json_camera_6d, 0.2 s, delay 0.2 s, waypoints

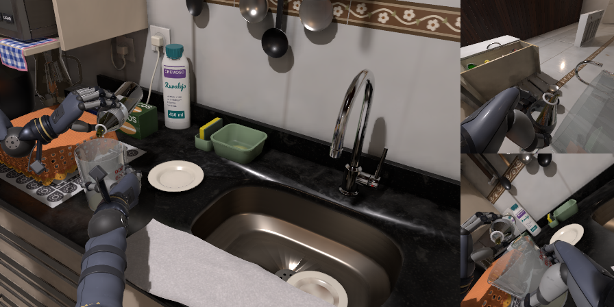R -293 54 973, -69 -19 70, 71 -34 61, 93, tips 15 -7 124, 20 103 125, 4 100 125, -12 97 122, -28 97 106. L -287 -96 994, 82 -4 57, -38 70 60, 55, tips 18 -8 124, 22 -79 125, 3 -78 126, -12 -74 121, -27 -73 109. Camera 635, 3 -86 -51
{"right": {"position": [-0.293, 0.054, 0.973], "rotation": [-0.122, -0.920, -0.373, 0.714, -0.342, 0.611], "gripper": 0.093, "thumb": [0.015, -0.007, 0.124], "index": [0.020, 0.103, 0.125], "middle": [0.004, 0.100, 0.125], "ring": [-0.012, 0.097, 0.122], "little": [-0.028, 0.097, 0.106]}, "left": {"position": [-0.287, -0.096, 0.994], "rotation": [0.419, 0.714, -0.561, -0.383, 0.699, 0.603], "gripper": 0.055, "thumb": [0.018, -0.008, 0.124], "index": [0.022, -0.079, 0.125], "middle": [0.003, -0.078, 0.126], "ring": [-0.012, -0.074, 0.121], "little": [-0.027, -0.073, 0.109]}}

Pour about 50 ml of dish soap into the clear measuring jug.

{"right": {"position": [-0.294, 0.054, 0.973], "rotation": [-0.120, -0.920, -0.373, 0.715, -0.340, 0.611], "gripper": 0.079, "thumb": [0.015, 0.011, 0.126], "index": [0.020, 0.096, 0.127], "middle": [0.004, 0.094, 0.126], "ring": [-0.011, 0.095, 0.122], "little": [-0.028, 0.098, 0.106]}, "left": {"position": [-0.287, -0.096, 0.994], "rotation": [0.420, 0.713, -0.561, -0.382, 0.700, 0.603], "gripper": 0.041, "thumb": [0.018, -0.044, 0.117], "index": [0.021, -0.060, 0.122], "middle": [0.004, -0.067, 0.123], "ring": [-0.012, -0.071, 0.120], "little": [-0.027, -0.073, 0.109]}}
